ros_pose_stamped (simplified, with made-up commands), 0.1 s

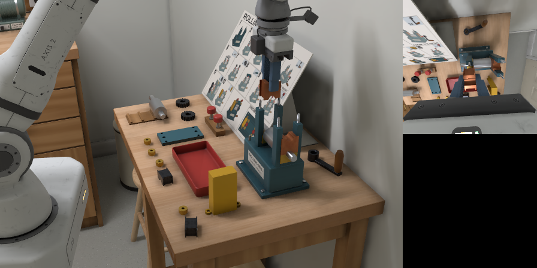R 602 239 1089, 0 0 -100, 27 -96 0, 26. Base. Camera 396 -794 1551, 4 87 -49, 100 -6 -3
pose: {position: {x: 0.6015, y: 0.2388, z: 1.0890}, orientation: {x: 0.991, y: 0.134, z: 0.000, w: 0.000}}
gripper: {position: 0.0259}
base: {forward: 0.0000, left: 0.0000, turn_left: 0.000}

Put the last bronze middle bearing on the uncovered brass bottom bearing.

pose: {position: {x: 0.6018, y: 0.2389, z: 1.0837}, orientation: {x: 0.991, y: 0.132, z: 0.000, w: 0.000}}
gripper: {position: 0.0005}
base: {forward: 0.0002, left: 0.0000, turn_left: 0.000}
